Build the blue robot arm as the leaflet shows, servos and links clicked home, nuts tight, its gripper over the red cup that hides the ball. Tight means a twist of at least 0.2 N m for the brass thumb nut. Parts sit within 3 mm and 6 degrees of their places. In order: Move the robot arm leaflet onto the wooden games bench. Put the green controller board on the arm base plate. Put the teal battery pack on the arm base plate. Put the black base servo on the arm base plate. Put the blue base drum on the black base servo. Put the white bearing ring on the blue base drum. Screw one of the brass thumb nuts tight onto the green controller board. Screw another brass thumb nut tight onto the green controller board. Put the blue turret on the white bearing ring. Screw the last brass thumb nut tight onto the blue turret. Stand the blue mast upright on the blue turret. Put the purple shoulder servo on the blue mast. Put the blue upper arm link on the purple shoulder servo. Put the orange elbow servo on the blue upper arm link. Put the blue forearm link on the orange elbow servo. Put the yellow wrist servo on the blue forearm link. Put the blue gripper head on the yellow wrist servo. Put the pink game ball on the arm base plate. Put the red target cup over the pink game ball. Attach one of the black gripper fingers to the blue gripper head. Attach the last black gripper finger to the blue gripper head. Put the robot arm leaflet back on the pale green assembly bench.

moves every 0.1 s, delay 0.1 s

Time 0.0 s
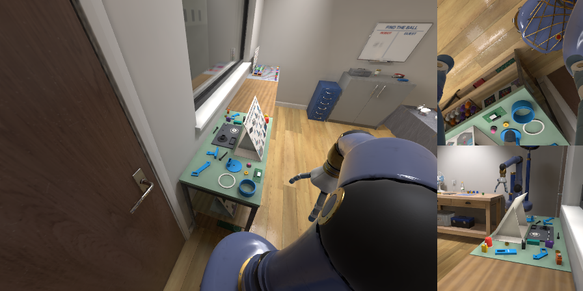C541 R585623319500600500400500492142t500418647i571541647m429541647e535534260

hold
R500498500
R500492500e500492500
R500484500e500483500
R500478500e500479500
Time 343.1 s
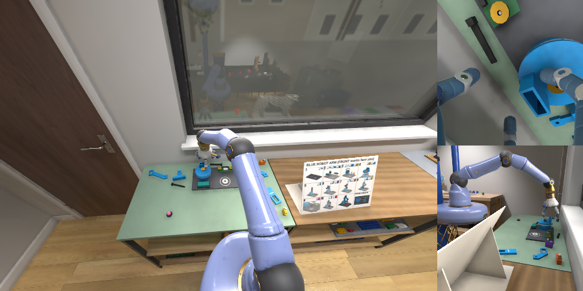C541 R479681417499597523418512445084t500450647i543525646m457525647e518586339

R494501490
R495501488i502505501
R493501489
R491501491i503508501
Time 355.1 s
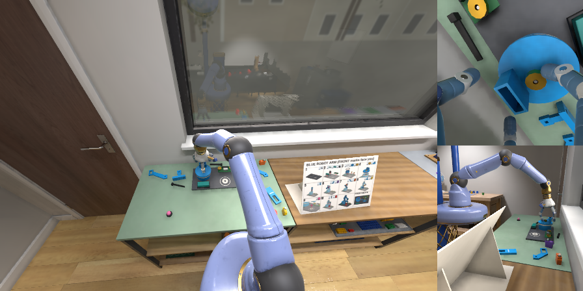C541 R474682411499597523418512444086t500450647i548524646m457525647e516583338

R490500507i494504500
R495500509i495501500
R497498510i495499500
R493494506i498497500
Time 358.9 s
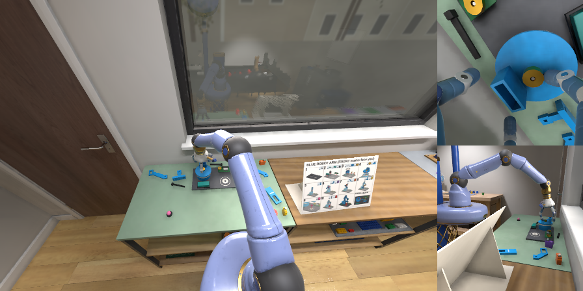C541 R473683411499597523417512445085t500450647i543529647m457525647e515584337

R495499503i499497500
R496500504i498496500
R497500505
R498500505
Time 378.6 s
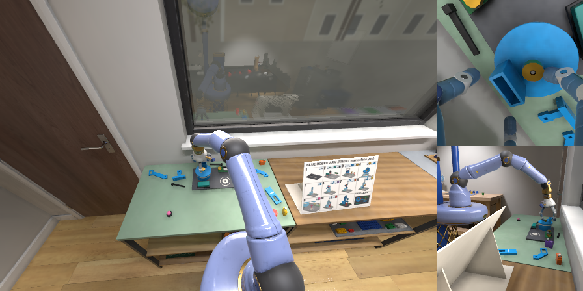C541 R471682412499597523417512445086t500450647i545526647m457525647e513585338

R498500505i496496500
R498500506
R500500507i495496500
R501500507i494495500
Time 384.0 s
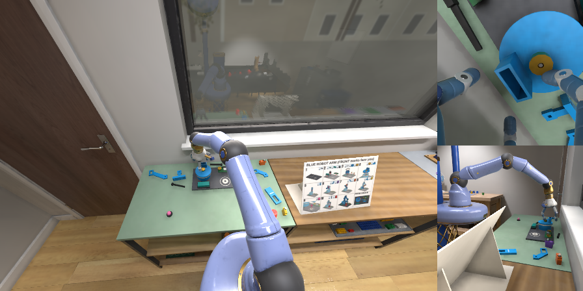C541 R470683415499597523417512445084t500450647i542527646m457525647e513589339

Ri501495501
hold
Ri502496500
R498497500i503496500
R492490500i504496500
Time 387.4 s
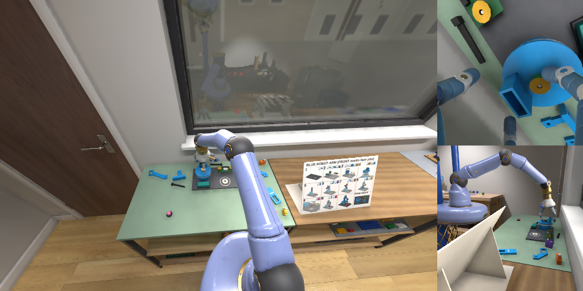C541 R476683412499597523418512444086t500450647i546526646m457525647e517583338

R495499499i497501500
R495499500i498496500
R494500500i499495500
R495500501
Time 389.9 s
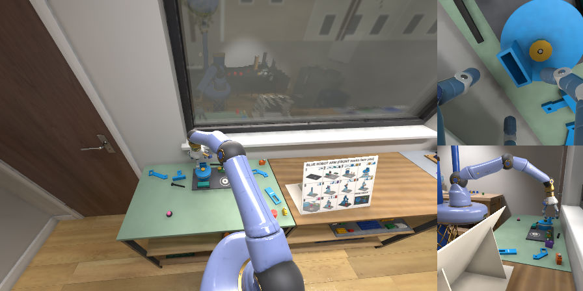C541 R467679415499597523417512445084t500450647i543524646m457525647e511589339

R525498493
R528500500
R524504510
R514508511
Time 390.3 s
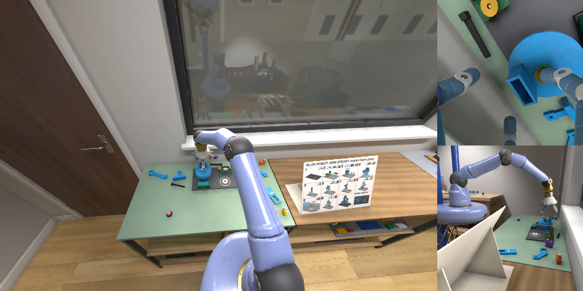C541 R477679415499597523417512445084t500450647i543525646m457525647e516584338

R505509506
hold
R500501500
hold
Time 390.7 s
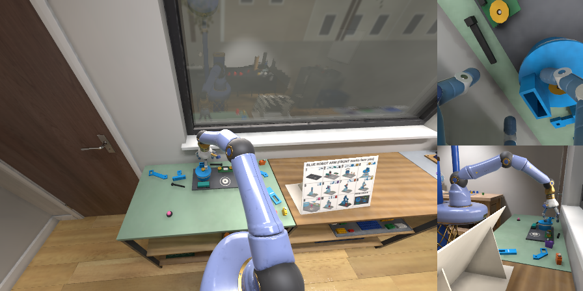C541 R479682417499597523418512445084t500450647i543525646m457525647e518587340

R500500500
hold
R498501498
R497501497
R496500496
R496500496
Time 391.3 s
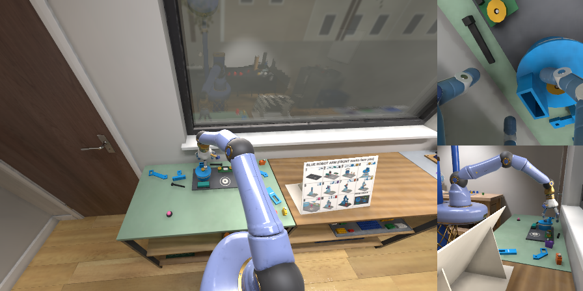C541 R478683416499597523417512445084t500450647i543524646m457525647e518587340

R496501496i500502500
R497500495i500504501
R498500494
R498500493i500506501
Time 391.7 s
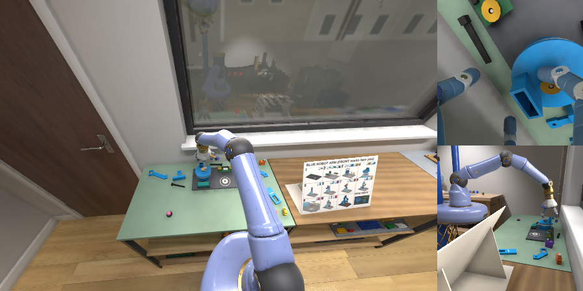C541 R477683415499597523418512445082t500450647i543520647m457525647e517586339

R497500493i502508500
R496500494i501509500
R494499495i501509500
R493499495i500509500
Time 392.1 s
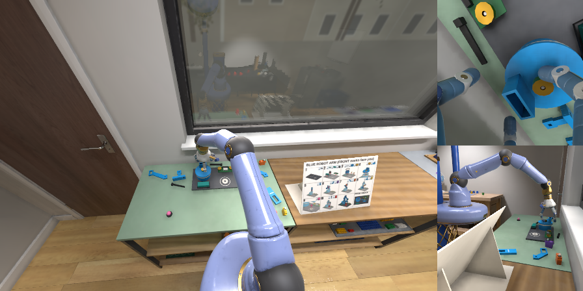C541 R477683412499597523418512444085t500450647i545524647m457525647e517584338

R494499497i497506499
R494500499i496503499
R495500499
R495500500i498499500
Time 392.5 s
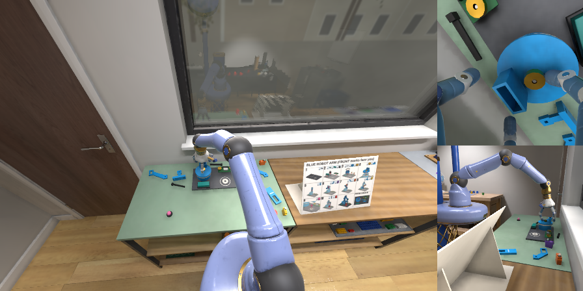C541 R474683411499597523418512445086t500450647i544531646m457525647e516583338

R495499501i499497500
R495500502
R495500502i499496500
R495500503i499495500
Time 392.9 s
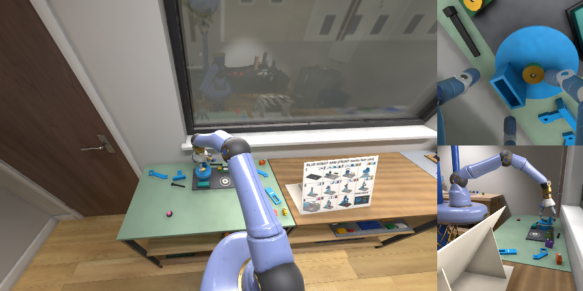C541 R472683412499597523417512445085t500450647i544529646m457525647e514585338

R496500504i499495501
R498499505
R499499506
R500500507i497496500
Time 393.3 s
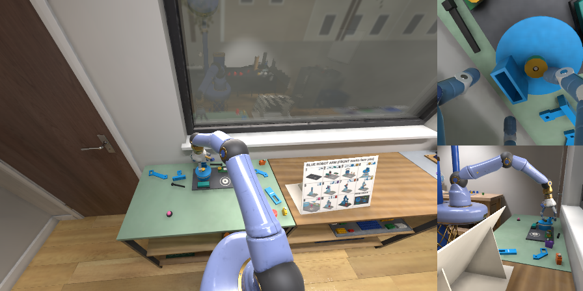C541 R470683413499597523417512445086t500450647i546527647m457525647e513587338

R501501507i495495500
R501500506i494493500
Ri493492500
R502500501i495492499
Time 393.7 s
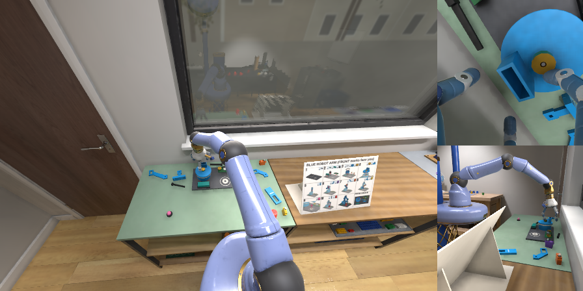C541 R470683415499597523417512445084t500450647i543527647m457525647e513589339

hold
Ri501495499
R498496500i502496500
R492490500i503496500
R490489499i503497500
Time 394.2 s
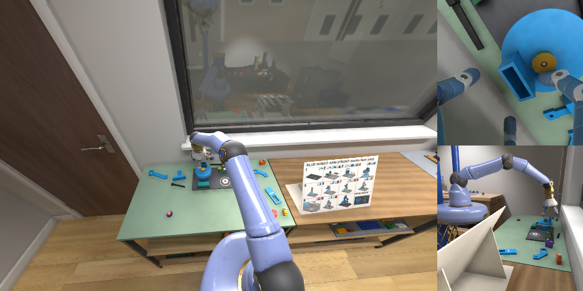C541 R470682415499597523417512445081t500450647i540523646m457525647e512589339

R494494499i502502500
R499498500i502504500
hold
R500500500
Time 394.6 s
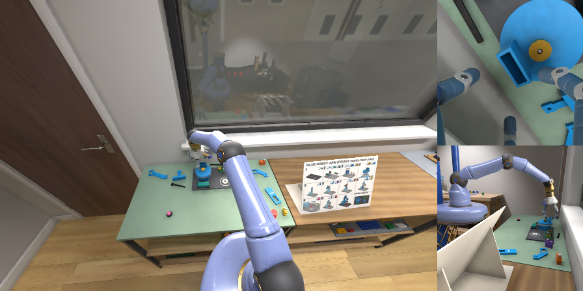C541 R467679415499597523417512445083t500450647i543523646m457525647e511589338

R507500497i500501500
R520498493
R528498496
R527502506
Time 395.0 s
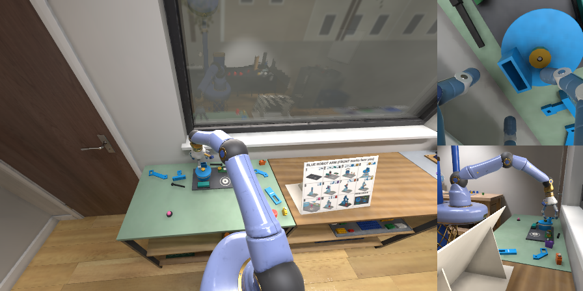C541 R471679414499597523418512445084t500450647i543524646m457525647e514585338

R519506511
R509508509
R503507504
R500503501
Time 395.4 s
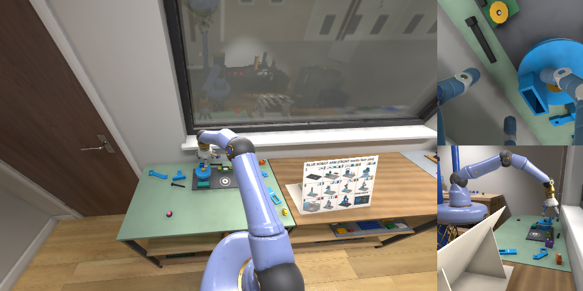C541 R479681417499597523418512445084t500450647i543524646m457525647e518586339

hold
hold
hold
R498501498
R496501497
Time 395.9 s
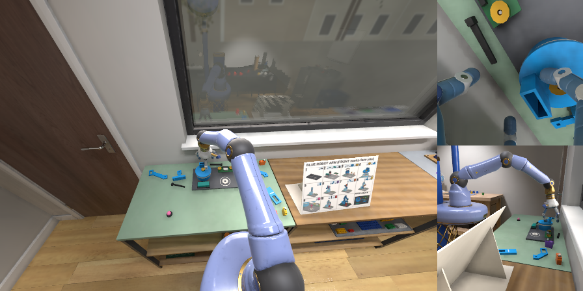C541 R479682417499597523418512445084t500450647i543524646m457525647e518587340

R496501496
R496501496
R496500495i500502501
R497500495i500504501
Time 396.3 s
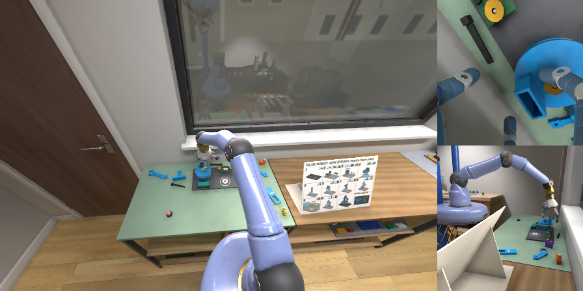C541 R478683416499597523418512445083t500450647i543522646m457525647e517586339

R498500494
R498500493i501507500
R497499493
R496499494i501508500
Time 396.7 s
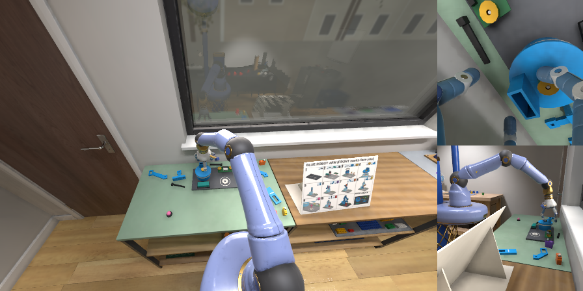C541 R477683414499597523418512445082t500450647i543521647m457525647e517584338

R494500495i501509500
R493500496i499508500
R494499497i497505500
R495499498i496503500
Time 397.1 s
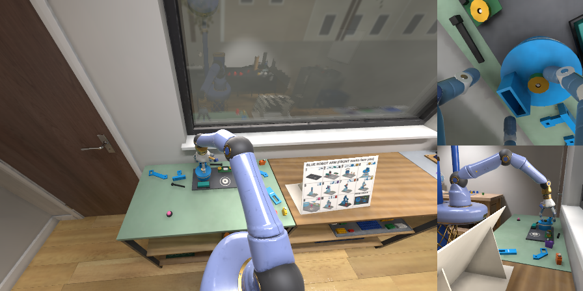C541 R476683411499597523418512444087t500450647i547528647m457525647e516583338

R495500499i497498500
R495500500i499495500
R495500501i500495500
R495500502i499496500
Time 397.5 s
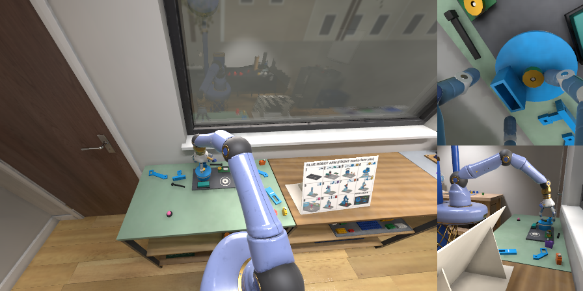C541 R473683411499597523417512445086t500450647i544529647m457525647e515584337

R495500503i498496500
R496500504i496497500
R497500505
R498499505i496496499
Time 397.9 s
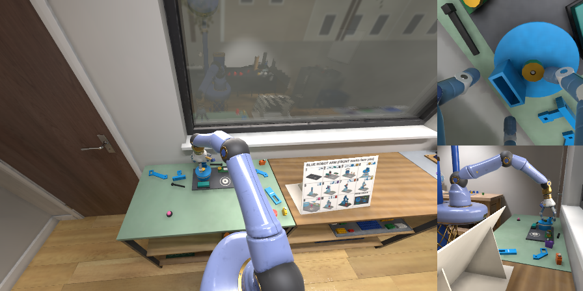C541 R471683412499597523417512445086t500450647i546526647m457525647e513586338

R499499506i495496499
R500500506
R501500507i494494500
R501500506i493493500
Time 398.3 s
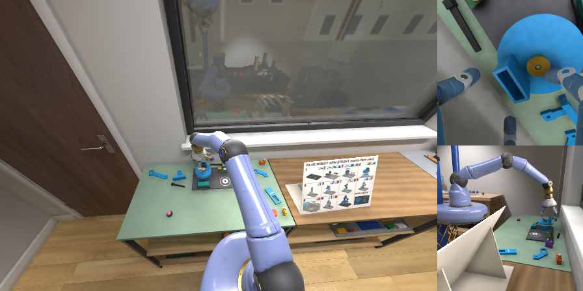C541 R470683414499597522417512445087t500450647i547528646m457525647e513588339

Ri493492500
Ri497493500
hold
Ri501496500
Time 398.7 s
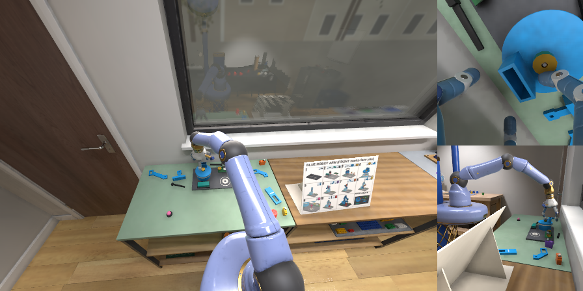C541 R470683415499597523417512445081t500450647i539524646m457525647e512589339

Ri502496500
R498496500i503496500
R492490500i504496500
R490489500i504497500
